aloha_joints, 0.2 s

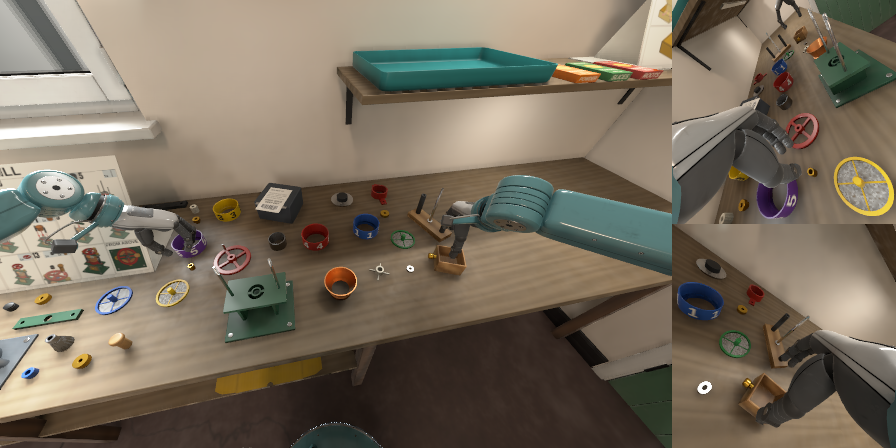R joints 86 60 -85 117 45 -76 75, 529 -280 111, 0 0 -100, 98 -22 0, 78, tips 15 0 125, 21 94 126, 4 93 125. L joints 73 71 -70 84 113 -61 -56, 511 387 94, 0 -1 -100, -51 86 0, 26, tips 15 -26 124, 24 -67 125, 7 -67 125. Torso joints 265. Base. Head 0 45. Camera 167 0 522, 71 0 -71, 0 -100 0
[1.278, 1.235, -1.214, 1.468, 1.967, -1.073, -0.986, 0.27, 0.015, -0.026, 0.124, 0.024, -0.067, 0.125, 0.007, -0.067, 0.125, 1.493, 1.052, -1.479, 2.044, 0.791, -1.321, 1.308, 0.81, 0.015, 0.000, 0.125, 0.021, 0.094, 0.126, 0.004, 0.093, 0.125, 0.265, 0.000, 0.000, 0.000, 0.001, 0.785]

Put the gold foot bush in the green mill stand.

[1.243, 1.179, -1.216, 1.355, 1.996, -1.094, -1.140, 0.27, 0.015, -0.026, 0.124, 0.024, -0.067, 0.125, 0.007, -0.067, 0.125, 1.472, 1.047, -1.533, 2.008, 0.743, -1.261, 1.338, 0.81, 0.015, 0.000, 0.125, 0.021, 0.094, 0.126, 0.004, 0.093, 0.125, 0.265, 0.000, 0.000, 0.000, 0.001, 0.785]
